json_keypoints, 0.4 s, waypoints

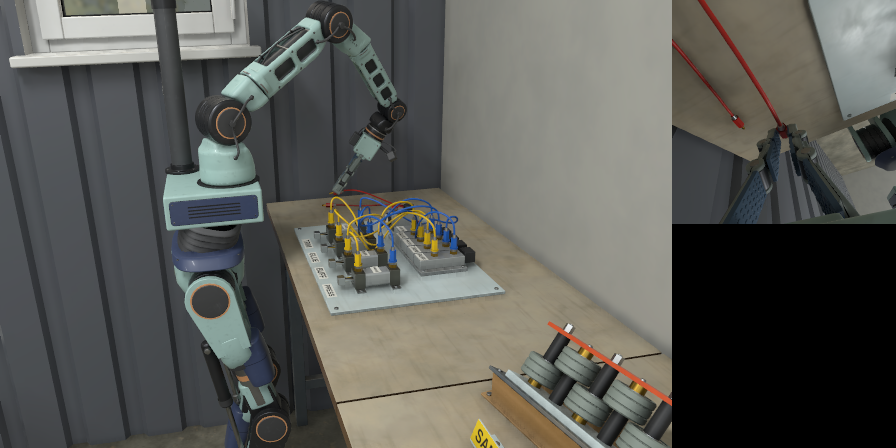R 364 286 945, -54 15 -83, -27 -96 0, 13. Base. Camera -7 -1468 1454, 19 92 -33, 98 -21 -3
{"arm": {"points": [429.3, 268.3, 1043.8, 368.4, 302.3, 944.7, 359.5, 270.2, 944.8]}, "base": [0.0, 0.0, 0.000]}

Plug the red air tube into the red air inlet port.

{"arm": {"points": [403.1, 170.5, 1134.3, 385.1, 197.4, 1018.4, 372.0, 182.3, 1018.6]}, "base": [-0.1, -0.1, 0.000]}
